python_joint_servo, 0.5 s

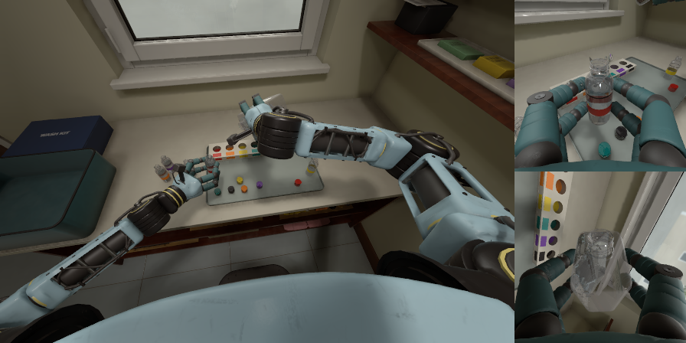R joints 68 35 -72 128 19 -92 57, 520 -61 280, 86 7 -51, 46 33 82, 50, tips 19 -33 131, 19 33 131, -19 33 131, -19 -33 131. L joints 0 55 -37 129 -5 -19 138, 464 92 148, 76 -60 -25, -62 -79 1, 25, tips 18 20 130, 19 -22 130, -19 -22 131, -19 20 131. Torso joints 695. Base. Head -8 56. Camera 124 -9 603, 55 -8 -83, -14 -99 0
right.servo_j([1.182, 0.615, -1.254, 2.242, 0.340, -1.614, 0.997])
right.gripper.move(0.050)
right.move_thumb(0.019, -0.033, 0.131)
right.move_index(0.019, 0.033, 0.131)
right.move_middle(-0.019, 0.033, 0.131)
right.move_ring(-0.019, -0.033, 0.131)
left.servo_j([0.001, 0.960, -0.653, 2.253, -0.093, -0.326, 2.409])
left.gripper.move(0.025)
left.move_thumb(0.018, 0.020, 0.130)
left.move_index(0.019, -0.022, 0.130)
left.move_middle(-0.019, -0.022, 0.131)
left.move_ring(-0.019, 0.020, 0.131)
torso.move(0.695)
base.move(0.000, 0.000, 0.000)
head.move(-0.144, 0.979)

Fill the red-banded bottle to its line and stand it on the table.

right.servo_j([1.181, 0.614, -1.256, 2.240, 0.337, -1.613, 0.997])
right.gripper.move(0.035)
right.move_thumb(0.019, -0.014, 0.127)
right.move_index(0.019, 0.006, 0.123)
right.move_middle(-0.019, 0.005, 0.123)
right.move_ring(-0.019, -0.005, 0.123)
left.servo_j([-0.559, 0.675, -0.156, 2.133, -0.464, -0.144, 2.512])
left.gripper.move(0.011)
left.move_thumb(0.018, 0.004, 0.124)
left.move_index(0.019, 0.002, 0.120)
left.move_middle(-0.019, 0.004, 0.120)
left.move_ring(-0.019, -0.006, 0.120)
